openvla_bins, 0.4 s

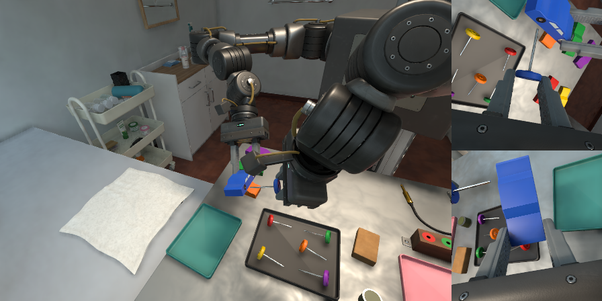R 48 48 524, 1 98 -21, -89 11 44, 40. L 108 67 419, -8 43 90, 10 -89 44, 29. Camera 517, -6 -79 -61

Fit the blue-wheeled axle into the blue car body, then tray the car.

128 128 128 128 128 128 0 124 127 132 128 128 128 0
